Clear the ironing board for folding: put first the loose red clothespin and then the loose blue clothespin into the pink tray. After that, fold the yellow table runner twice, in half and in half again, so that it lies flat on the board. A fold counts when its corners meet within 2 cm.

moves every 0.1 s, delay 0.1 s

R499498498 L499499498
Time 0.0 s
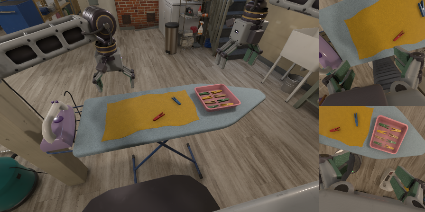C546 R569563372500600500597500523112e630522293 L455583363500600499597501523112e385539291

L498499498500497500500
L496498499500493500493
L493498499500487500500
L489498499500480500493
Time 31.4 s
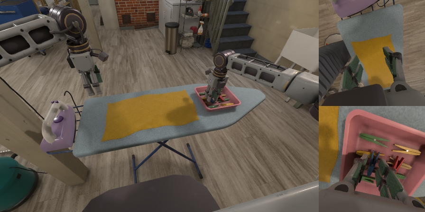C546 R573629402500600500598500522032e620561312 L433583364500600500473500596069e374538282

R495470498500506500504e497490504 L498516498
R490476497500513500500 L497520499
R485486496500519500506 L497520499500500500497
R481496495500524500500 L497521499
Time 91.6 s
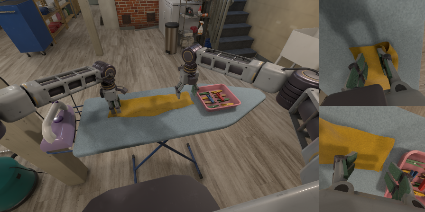C546 R535623401500600500597500522084e602560325 L438633383500600500478500598037e390559294

L497479495
L495472489
L490469481
L487470475
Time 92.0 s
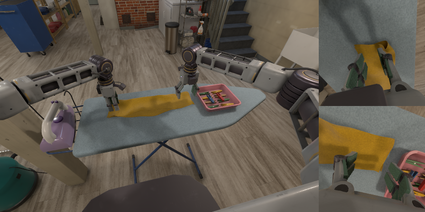C546 R535623401500600500597500522084e602559325 L436623378499600500478500598040e385555291

L488476477
L492482483
L496490491
hold
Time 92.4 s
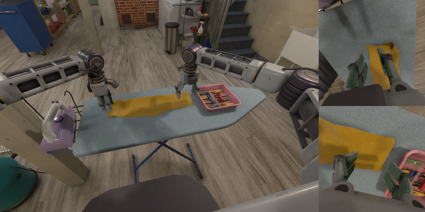C546 R535623401500600500597500522084e602560325 L433616372500600500478500597040e378552287

hold
hold
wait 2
L499498498
hold
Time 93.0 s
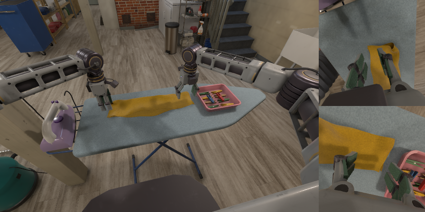C546 R535623401500600500597500522084e602560325 L433616372500600500478500598040e378552286

L499499499
L499499499
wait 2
R500502500501501500500 L495489495500500500503
R500506502500502501505e496503501 L490477491500500500506e493489493
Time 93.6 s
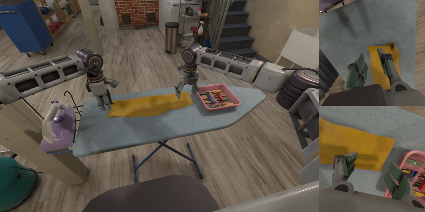C546 R535623401500600500597500522084e602559325 L432616372499600500478500598040e378552286

R500511504500502501500 L484463486
R500513506500503501509 L479456482500500500505
R500515506500504501500 L475454479
R500514506500503502500 L472459477500500500507
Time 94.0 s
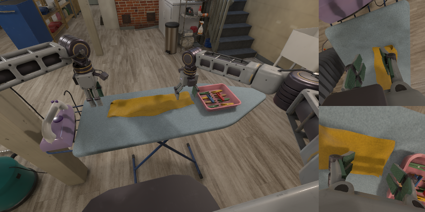C546 R536628403499600499598501518093e601561325 L426601366500600500478500598052e373546281

R500513504500502502500 L467466472
R500511502 L462473468499500500507
R500509500501501500500 L459476466
R500508499 L461477467500500500504
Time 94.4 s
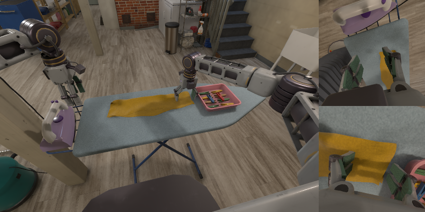C546 R536634405497600499599504516093e599564326 L412588354500600500478500598066e363542268

R500506499 L468482472e485496472
R500504499 L477486479
L488492490
hold
